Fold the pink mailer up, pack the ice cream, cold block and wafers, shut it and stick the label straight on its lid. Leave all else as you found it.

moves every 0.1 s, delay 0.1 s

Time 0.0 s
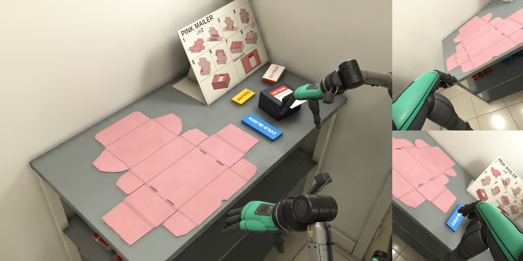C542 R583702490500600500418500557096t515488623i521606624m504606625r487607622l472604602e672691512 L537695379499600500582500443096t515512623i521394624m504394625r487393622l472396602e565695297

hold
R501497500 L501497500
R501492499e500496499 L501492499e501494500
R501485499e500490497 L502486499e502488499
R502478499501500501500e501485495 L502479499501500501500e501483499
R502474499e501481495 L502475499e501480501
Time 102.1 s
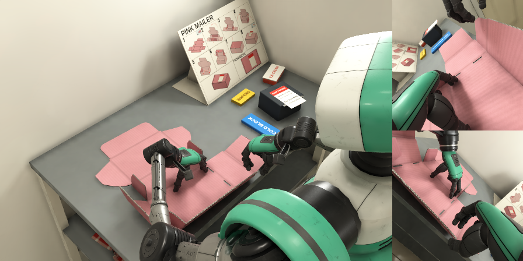C542 R548722454498600501418498556027t515526624i523567625m506568625r490540566l478539560e648694418 L497739461498600506428503431096t515514622i524394624m507394626r490460566l478461559e489681363

R499519506i500496500m500496500
R496517507t500506500i500495500 Lt500490503m498497500
R496510506t500505500i500495500m500496500 Lt499492502
Rt500504500i500495500m500496500 Lt499493501
R499501502t500504500i500495500m500496500 Lt499494501
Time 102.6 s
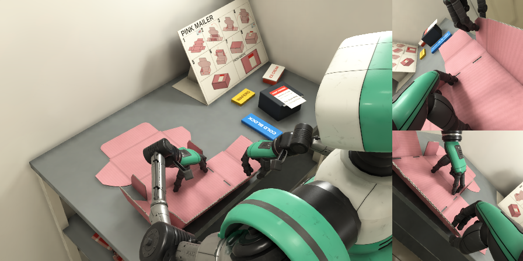C542 R547728455499600501417498556013t515533624i523561625m506562625r490540566l478539560e648695417 L496740461498600506428503431096t515514622i524394624m507393625r490460566l478461559e489681363

Rt500504500i500495500m500496500
Rt500505500i500495500m500496500
Rt500505500i500494500m500496501
Rt500500499i500499500m500496501 Lm498499501
Rt500500499i500500499m500495500
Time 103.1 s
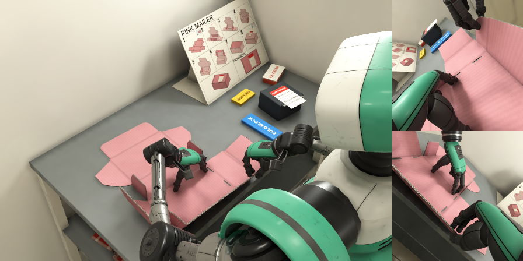C542 R547728455498600501418498557005t515536625i524557627m506556626r490540566l478539560e648694417 L496740461497600506428502431096t515513622i524394624m507393625r490460566l478461559e489681363

Rm500494500
Rt501515496i498490497m500495497r500500499l501500499
Rt503531487i496482494m499489493r500500497l501500497
Rt506544475i495475489m498482487 Lm497499501
Rt506543473i495474487m498480486r500500497
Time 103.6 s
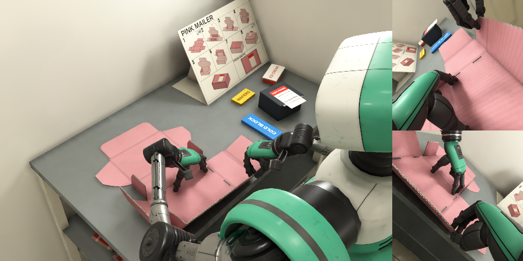C542 R547727455498600502418497557000t516540624i522556626m506553625r490540564l479539557e648694417 L496739461498600506428502431096t515514622i524394624m507393625r490460566l478461559e489681363

R499502502499499499500t506541474r500500497l501500497 Lt498494501
Rt505540475
R499502501500497499500i495473486r500500497
R498501502500495499500t504540475r500500497l500500498 Lm498500500
R496500504501490500500
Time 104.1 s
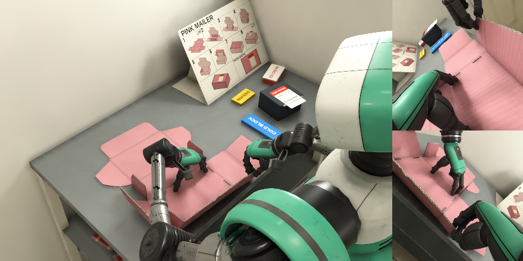C542 R547727456497600503416496554000t517541624i523556626m506552624r491540560l479539554e648694418 L496739461498600506428502431096t515514622i524394624m506393625r490460566l478461559e489681363

R493498506503484502500m498481487r500501497l500501498
R490496507505478503500
R487495507506474503500
R484494506506472503500i494474487r499501499l500501499e501485531 L499513499m498500501
R483494503506472503500
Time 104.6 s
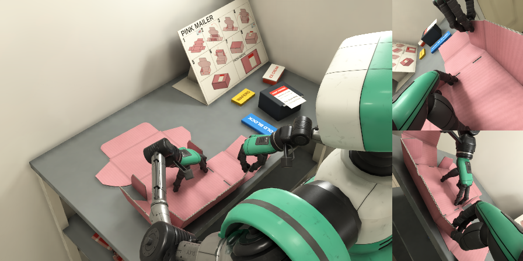C542 R542725459490599510403488520000t516541623i524555626m506552624r491541557l479540552e651688430 L497740461498600506428502431096t515514622i524394624m506393625r490460566l478461559e489681363

R482494501507472503500
R482495498508472503500i494477488r500501499l500501499
R482496497507472502500
R482497495507473501500
R483498494506473501500 Lm498500502
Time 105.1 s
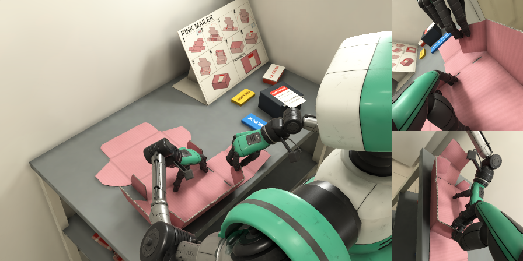C542 R533723458480597516406486470000t513541623i523552625m506553624r490542556l478542551e646682443 L497740461497600506428502431096t515514622i524394624m506393625r490460566l478461559e489681363

R485498491505472501500
R487499489505472501500i495481489m498478486r500501500
R488500487504471502500
R490501487503470502500
R493503486502470501500t509540475i495484491m498476484
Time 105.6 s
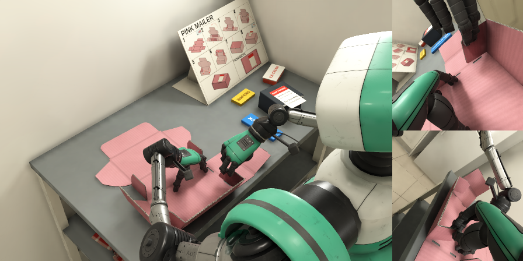C542 R527723451470595512433488427000t512541623i524549624m507555625r490543556l478542551e637682449 L497739461498600506428503431096t515514622i524394624m506393626r490460566l478461559e489681363

R494504484502470500500
R496505483502470499500
R497506484502470498500t511539476i495486493m498474483 Lm498500500
R499508485501473497500
R500508487500478497500t512539476m498473482 Lt501494501
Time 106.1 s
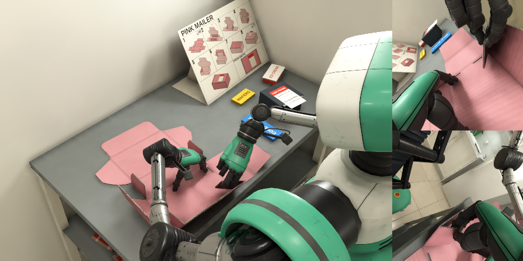C542 R527725443468595500477493403000t511542623i524548624m506557627r490543556l478542551e625683453 L496740461498600506428503431096t513514622i524394624m506394625r490460566l478461559e489681363

R500506491499487498500m498472481 Lt502493502
R498504497499498499500
R496499506499511501500t513539476m497472480 Lt504493502
R495496512498521503500 Lt504493502
R496496515498524503500 Lt505493502
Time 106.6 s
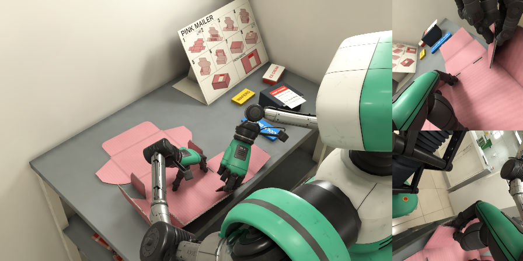C542 R527725443468595500475492403000t512542623i525549624m507556627r490543556l478542551e625683453 L496740461498600506427503431096t512515621i524394624m506394625r490460566l478461559e489681363

R498497515498524502500 L499513498499499499500
R498497514498524501500 Lt505494502m499500502
R499497514497523501500 Lt506494502
R501498513497521500500t513539476i494484492m497472480
R502498513498520500500 L500513498t507494502m498500501
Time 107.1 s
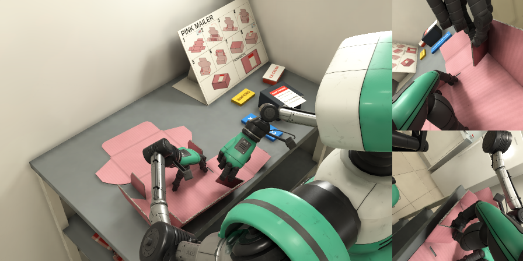C542 R527723450469595509441488420000t513542623i525550625m507555626r490543556l478542551e634682450 L496739461498600507427503431096t513514622i524394624m507394626r490460566l478461559e489681363

R502498512498520499500
R502499511498519499500t513539475i496482490m498473480e512501493
R503499511498519499500 Lt507494502
R504499510498518500500 Lt508494501
R505499511497518500500
